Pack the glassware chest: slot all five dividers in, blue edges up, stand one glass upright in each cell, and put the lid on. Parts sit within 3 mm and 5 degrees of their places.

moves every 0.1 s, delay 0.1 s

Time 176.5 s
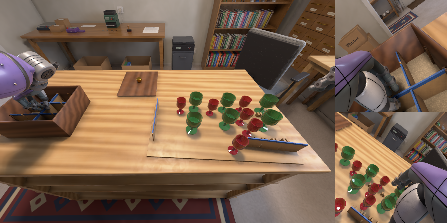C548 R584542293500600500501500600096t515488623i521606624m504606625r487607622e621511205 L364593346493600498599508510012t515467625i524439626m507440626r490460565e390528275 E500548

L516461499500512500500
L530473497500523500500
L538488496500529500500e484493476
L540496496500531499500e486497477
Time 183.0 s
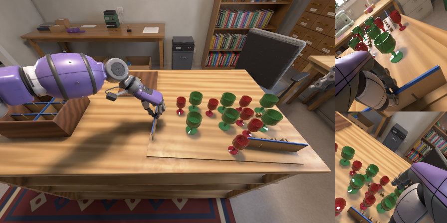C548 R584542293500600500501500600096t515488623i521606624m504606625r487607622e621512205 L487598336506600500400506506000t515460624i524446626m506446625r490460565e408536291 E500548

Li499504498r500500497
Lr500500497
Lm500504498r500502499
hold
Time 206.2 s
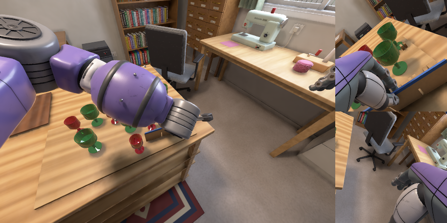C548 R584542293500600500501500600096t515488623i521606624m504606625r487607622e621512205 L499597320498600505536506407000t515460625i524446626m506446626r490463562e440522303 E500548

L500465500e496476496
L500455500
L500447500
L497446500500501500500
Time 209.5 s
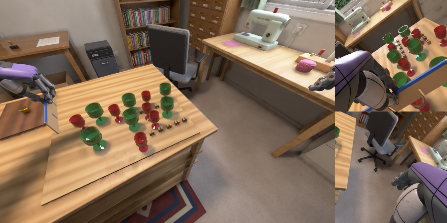C548 R584542293500600500501500600096t515488623i521606624m504606625r487607622e620512205 L402566325505600503415506447000t515460625i524446626m506446626r490463562e374527241 E500548

L499500500 B485531509
B482534510
B481535511
B482536511
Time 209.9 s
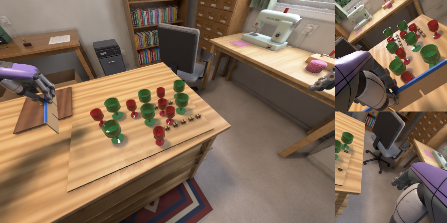C548 R584542293500600500501500600096t515488623i521606624m504606625r487607622e621512205 L402566325505600503415506447000t515460625i524446626m506446626r490463562e374527241 E500548

B483535511
B484532510
B486528509
B488523507
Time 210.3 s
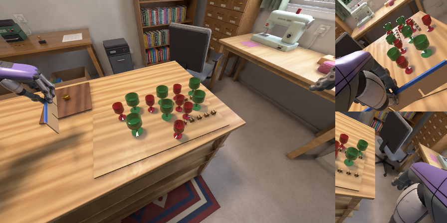C548 R584542293500600500501500600096t515488623i521606624m504606625r487607622e621512205 L402566325506600503415506447000t515460625i524446626m506446626r490463562e374527241 E500548

B491518505
B494512504
B497506502
B498504501
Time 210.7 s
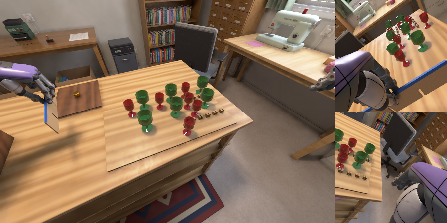C548 R584542293500600500501500600096t515488623i521606624m504606625r487607622e621512205 L402566325506600503415507447000t515460625i524446626m506446626r490463562e374527241 E500548

B497508502
B495514504
L497501499500500500500 B492521507
B489527508
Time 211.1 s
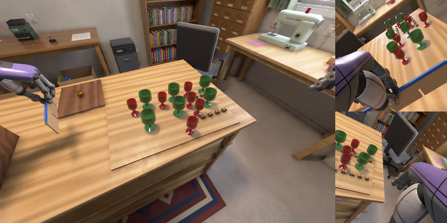C548 R584542293500600500501500600096t515488623i521606624m504606625r487607622e620512205 L402566325505600503415506447000t515460625i524446626m506446626r490463562e374527241 E500548

B487531509
B486534510
B486536511
B486537512
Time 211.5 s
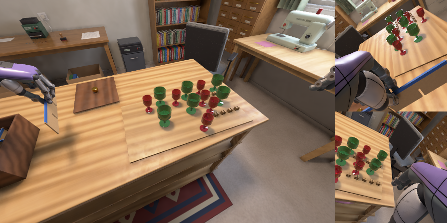C548 R584542293500600500501500600096t515488623i521606624m504606625r487607622e620512205 L402566325505600503415506447000t515460625i524446626m506446626r490463562e374527241 E500548

B487535511
B487533510
B488530509
B490526508
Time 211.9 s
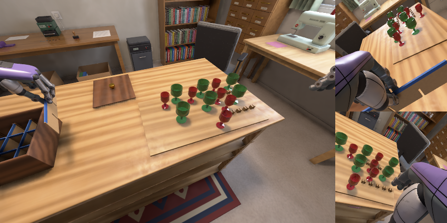C548 R584542293500600500501500600096t515488623i521606624m504606625r487607622e621512206 L402566325505600503415506447000t515460625i524446626m506446626r490463562e374527241 E500548

B492521507
B494515505
B497508502
B498504501
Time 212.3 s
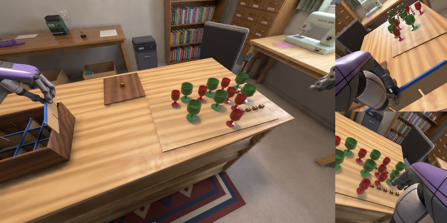C548 R584542293500600500501500600096t515488623i521606624m504606625r487607622e621512206 L402566325505600503415506447000t515460625i524446626m506446626r490463562e374527241 E500548

B498505501
B497510503
B495518505
B493524507
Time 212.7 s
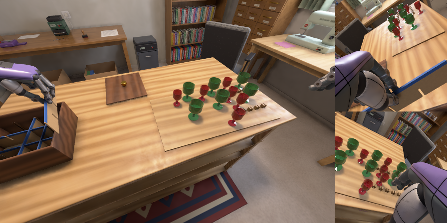C548 R584542293500600500501500600096t515488623i521606624m504606625r487607622e620512205 L402566325505600503415506447000t515460625i524446626m506446626r490463562e373527241 E500548

B491529508
B490533509
B490535509
B489537510
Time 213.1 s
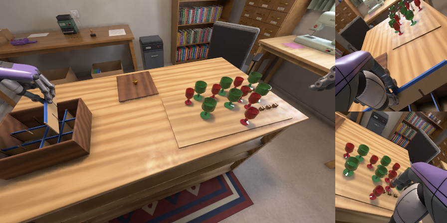C548 R584542293500600500501500600096t515488623i521606624m504606625r487607622e622512206 L402566325505600503415506447000t515460625i524446626m506446626r490463562e376527242 E500548

B489537510
B489536510
B490533510
B491530509
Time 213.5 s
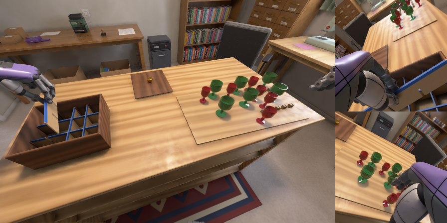C548 R584542293500600500501500600096t515488623i521606624m504606625r487607622e621512205 L402566325505600503415506447000t515460625i524446626m506446626r490463562e374527241 E500548

B492525507
B494520505
B496514504
B498508502
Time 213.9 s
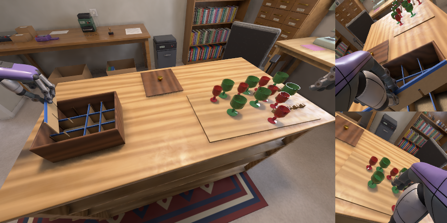C548 R584542293500600500501500600096t515488623i521606624m504606625r487607622e621512206 L402566325505600503415506447000t515460625i524446626m506446626r490463562e374527241 E500548

hold
hold
hold
hold
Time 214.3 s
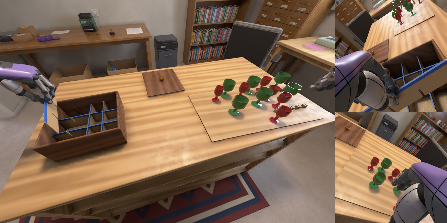C548 R584542293500600500501500600096t515488623i521606624m504606625r487607622e620512205 L402566325505600503415506447000t515460625i524446626m506446626r490463562e374527241 E500548

hold
hold
hold
L500506500499500498500
L500511501499501496500
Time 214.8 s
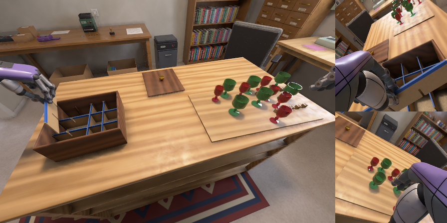C548 R584542293500600500501500600096t515488623i521606624m504606625r487607622e621512205 L402566325505600503415506447000t515460625i524446626m506446626r490463562e374527241 E500548

L500509501
hold
hold
L500504500499500500500
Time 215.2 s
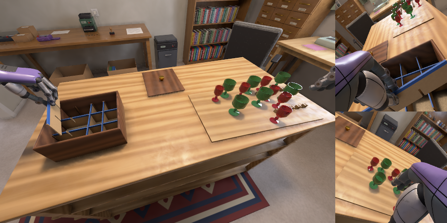C548 R584542293500600500501500600096t515488623i521606624m504606625r487607622e621512205 L402569325509600502415509448000t515460625i524446626m506446626r490463562e374527242 E500548

L500508500499500499500
L500514500499500499500
L500518500499501500500
L501518500500506500500
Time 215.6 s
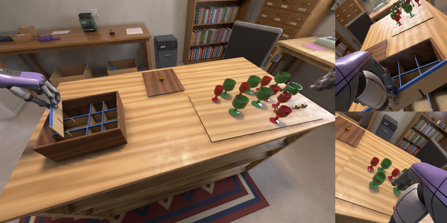C548 R584542293500600500501500600096t515488623i521606624m504606625r487607622e621512205 L402574325509600500415508448000t515460625i524446626m506446626r490463562e374528242 E500548

L502515501500510500500
L501511501500512500500
L501509501500513500500
L501508501500512500500
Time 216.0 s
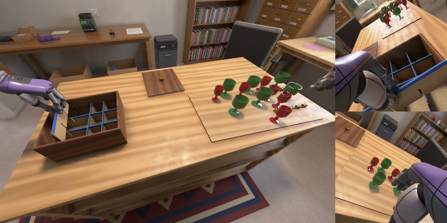C548 R584542293500600500501500600096t515488623i521606624m504606625r487607622e621512205 L403580326510600499408509462000t515460625i524446626m506446626r490463562e375528248 E500548

L501507500500510500500
L501503500500506500500
hold
hold
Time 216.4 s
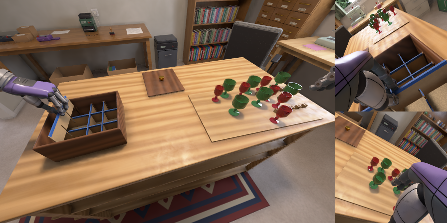C548 R584542293500600500501500600096t515488623i521606624m504606625r487607622e621512205 L403581326510600498405509472000t515460625i524446626m506446626r490463562e376529251 E500548

L500500500
L500501500
L500502500
L500504501
L499504500500499500500
L499502500500498500500
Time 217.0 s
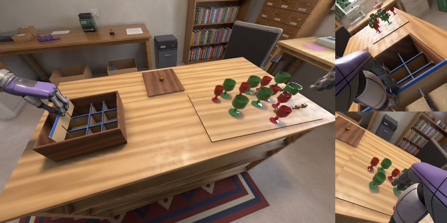C548 R584542293500600500501500600096t515488623i521606624m504606625r487607622e621512205 L403582326509600498405509471000t515460625i524446626m506446626r490463562e376529251 E500548

L500501499500499500500
L501500499500502500500
L501501500500503500500
L501501500500503500500
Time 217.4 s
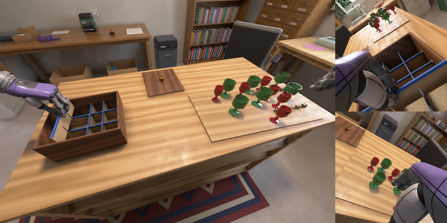C548 R584542293500600500501500600096t515488623i521606624m504606625r487607622e621512205 L403583326510600498404509472000t515460625i524446626m506446626r490463562e376529251 E500548

L500501500500501500500
L499501500500498500500
L499501500500497500500
L499501500500497500500
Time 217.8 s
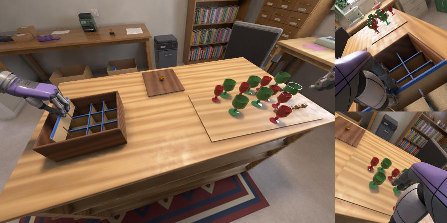C548 R584542293500600500501500600096t515488623i521606624m504606625r487607622e621512205 L403583326510600498405509472000t515460625i524446626m506446626r490463562e376529251 E500548

L500501501500499500500
L500501501500502500500
L501501500500503500500
L500501500500503500500
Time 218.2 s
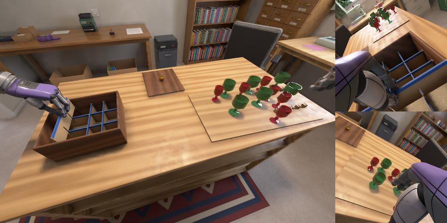C548 R584542293500600500501500600096t515488623i521606624m504606625r487607622e621512205 L403584326510600498404509472000t515460625i524446626m506446626r490463562e377529251 E500548

L500501499500500500500
L500501499500498500500
L500501499500497500500
hold
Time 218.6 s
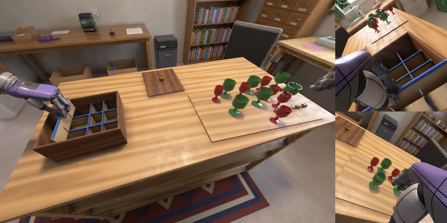C548 R584542293500600500501500600096t515488623i521606624m504606625r487607622e621512205 L403584326510600498405509471000t515460625i524446626m506446626r490463562e376529251 E500548

L500501500
L500501500500501500500
L500501501500503500500
hold
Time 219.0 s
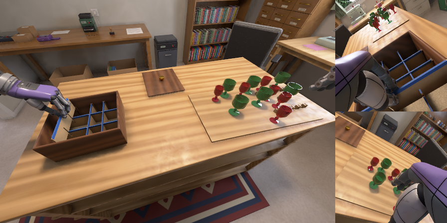C548 R584542293500600500501500600096t515488623i521606624m504606625r487607622e621512205 L403585325510600498405509471000t515460625i524446626m506446626r490463562e376529251 E500548

L500501501
L499501500500498500500
L500501500500497500500
L500501500
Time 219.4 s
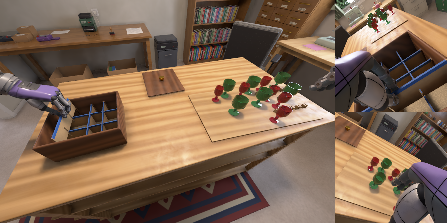C548 R584542293500600500501500600096t515488623i521606624m504606625r487607622e621512205 L403585326510600498405509471000t515460625i524446626m506446626r490463562e376530251 E500548

L500501499501500501500
L500502498502501501500
hold
hold
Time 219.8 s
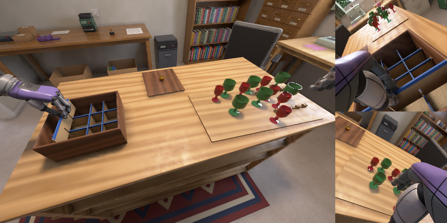C548 R584542293500600500501500600096t515488623i521606624m504606625r487607622e621512205 L403586325509600500405508471000t515460625i524446626m506446626r490463562e376530250 E500548

hold
L500505500
L500510500
L500513500
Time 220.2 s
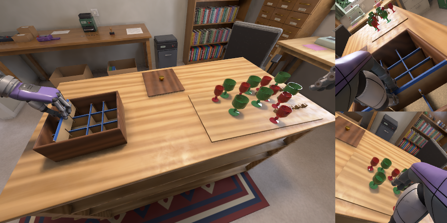C548 R584542293500600500501500600096t515488623i521606624m504606625r487607622e621512205 L403588325509600500405508471000t515460625i524446626m506446626r490463562e376530250 E500548

L500512500
L500509500
L500504499
L501501499e500496502
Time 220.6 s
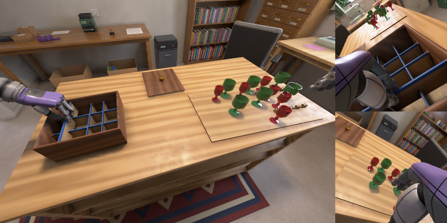C548 R584542293500600500501500600096t515488623i521606624m504606625r487607622e621512205 L403591325509600500405508471000t515460625i524446626m506446626r490463562e376531250 E500548

L502501500
L502502502
L500503502
L498502501
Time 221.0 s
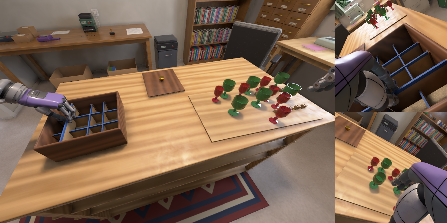C548 R584543294500600500501500600096t515488623i521606624m504606625r487607622e621512205 L403593326509600500405508471000t515460625i524446626m506447626r490463562e377531252 E500548

L498502500
L499502499
L500502499
L501506499
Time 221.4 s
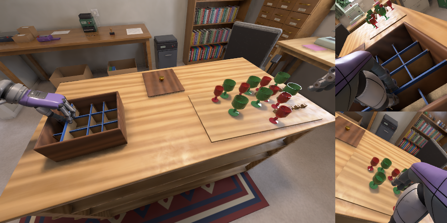C548 R584543294500600500501500600096t515488623i521606624m504606625r487607622e621512205 L403594326509600500405508471000t515460625i524446626m506446626r490463562e377531252 E500548

L500511500
L500513500
L500511500
L500507500
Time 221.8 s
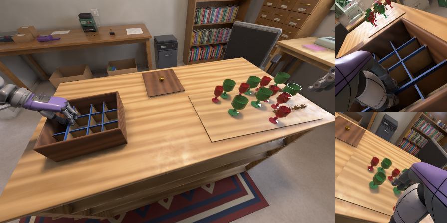C548 R584543294500600500501500600096t515488623i521606624m504606625r487607622e621512205 L403598326509600500405508471000t515460625i524446626m506446626r490463562e377532252 E500548

hold
hold
hold
Lt500495499i500502499m500502499
Lt501500500i500501500m500501500
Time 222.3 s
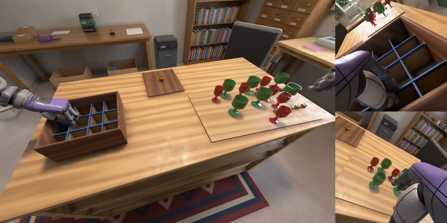C548 R584543294500600500501500600096t515488623i521606624m504606625r487607622e621512205 L403599326509600500405508471000t515461625i524446626m506446626r490463562e377532252 E500548

Lt500501500i500499500m500499500
Lt500502500i500498500m500498500
Lt500502500i500497500m500497500
Lt500502500i500497500m500497500
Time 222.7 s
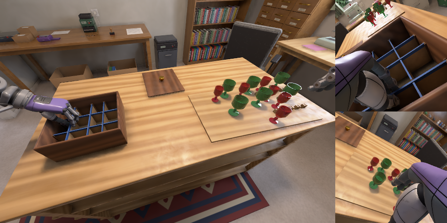C548 R584543294500600500501500600096t515488623i521606624m504606625r487607622e621512205 L403599326509600500405508471003t515463625i524445626m506445626r490463562e377532252 E500548

Lt500504500i500495500m500495500r500499502
Lr500498503
Lr500497503
Lr500498502
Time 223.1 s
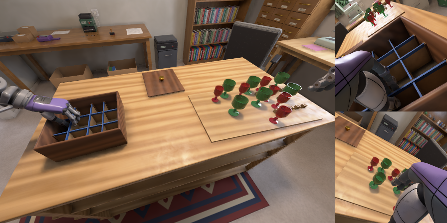C548 R584543294500600500501500600096t515488623i521606624m504606625r487607622e621512205 L403599326509600500405508471012t515466625i524440626m506440626r490461565e377532252 E500548

Lt500500499m500500499
hold
hold
hold
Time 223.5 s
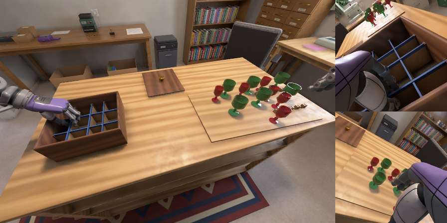C548 R584543294500600500501500600096t515488623i521606624m504606625r487607622e621512205 L403599326509600500405508471012t515466624i524439626m506440625r490460565e377532252 E500548

hold
hold
L500491500
L500481500
L500468500
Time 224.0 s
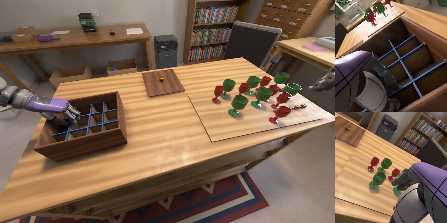C548 R584543294500600500501500600096t515488623i521606624m504606625r487607622e621512205 L403597326509600500405508471012t515466624i524439626m506440625r490460565e377532252 E500548

L500462500
L500466500
L500475500499501500500
L500487500
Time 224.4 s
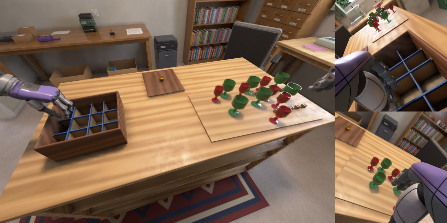C548 R584543294500600500501500600096t515488623i521606624m504606625r487607622e621512205 L403584326509600500405508471012t515466624i524439626m506440625r490460565e376530250 E500548

hold
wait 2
Lt500502501i499498501
Lt500511502i499487502m500506496
Lt500527503i499471502m499518476
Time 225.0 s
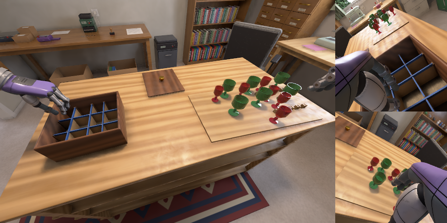C548 R584543294500600500501500600096t515488623i521606624m504606625r487607622e621512205 L403581326509600499404508472014t515468625i524438626m506440625r490460565e376529250 E500548

Lt500537500i493462498m500516461
Lt501535497i494468496m500508459
Li494482496m501501476
Li496493498m501501490
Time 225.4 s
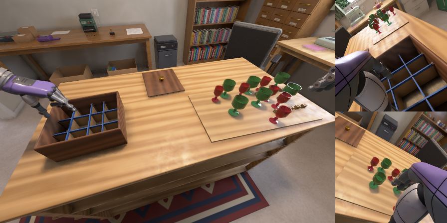C548 R584543294500600500501500600096t515488623i521606624m504606625r487607622e621512205 L403581326509600499404508472064t515506625i518398625m506457582r490460565e376529250 E500548

Li498499499m500500495
hold
L503497501500499500500t500490501i500505501m500499498
L508492502500497500500t500484502i500510502
